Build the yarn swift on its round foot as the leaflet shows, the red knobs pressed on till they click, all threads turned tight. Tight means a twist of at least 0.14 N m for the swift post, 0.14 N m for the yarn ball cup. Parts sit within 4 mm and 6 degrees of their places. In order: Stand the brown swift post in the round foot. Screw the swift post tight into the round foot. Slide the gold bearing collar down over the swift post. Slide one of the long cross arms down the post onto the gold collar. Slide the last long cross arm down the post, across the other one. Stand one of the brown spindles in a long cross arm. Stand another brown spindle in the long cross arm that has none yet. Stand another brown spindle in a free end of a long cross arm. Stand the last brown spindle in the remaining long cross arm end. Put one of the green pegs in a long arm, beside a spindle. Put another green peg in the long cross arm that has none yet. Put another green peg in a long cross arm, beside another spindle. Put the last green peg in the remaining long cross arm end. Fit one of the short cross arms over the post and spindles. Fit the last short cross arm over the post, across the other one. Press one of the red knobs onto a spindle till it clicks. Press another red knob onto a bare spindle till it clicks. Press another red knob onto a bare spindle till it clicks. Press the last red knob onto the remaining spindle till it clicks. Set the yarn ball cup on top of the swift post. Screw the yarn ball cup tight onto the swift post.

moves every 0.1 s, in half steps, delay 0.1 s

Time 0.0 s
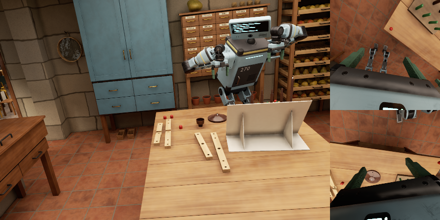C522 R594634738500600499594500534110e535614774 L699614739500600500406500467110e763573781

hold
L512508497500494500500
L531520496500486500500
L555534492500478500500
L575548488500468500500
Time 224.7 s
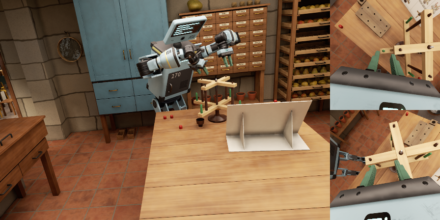C522 R554608678545577546571500430053e456586668 L605609710519591462412499453030e635571796

B494492499
B489485499
B484479499
B481475499
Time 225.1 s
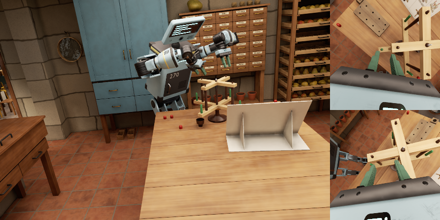C522 R549608678545577546571500430053e452586668 L600609710519591462412498453030e631571796

B478471498
B476468498
B474466498
B473465498
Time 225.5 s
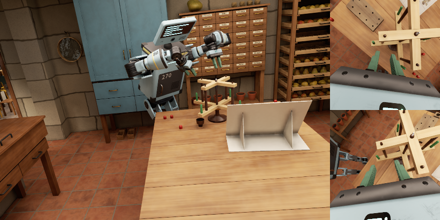C522 R531608678546577545571500429053e436586668 L582609710518591462412499453030e615571795

B473465498
B474466498
B476468498
B479472498
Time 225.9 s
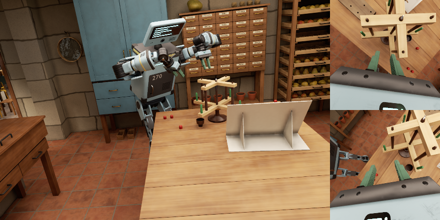C522 R511608679546577545570500429053e416586670 L562609710518591462411499454030e596571795

B482476499
B486481499
B490486499
B494492500
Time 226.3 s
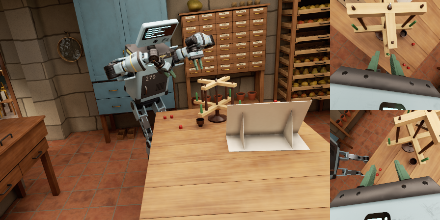C522 R498608679546577545570500428053e401586670 L549609710518591462411499454030e582571795

hold
hold
hold
hold
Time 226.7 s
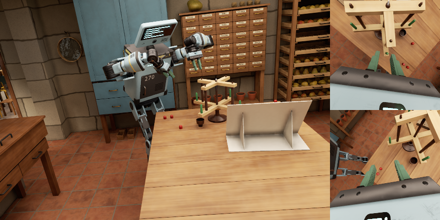C522 R497608679546577545570500429053e399586670 L549609710518591462411499454030e580571795

hold
hold
hold
hold
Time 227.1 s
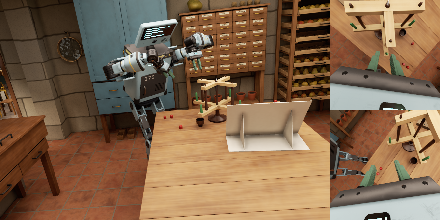C522 R497608679546577545570500429053e399586670 L548609710518591462411499454030e580571795

L484518499503492507511
L462538495504484515518
L442558492507476525500
L428572489511468530500
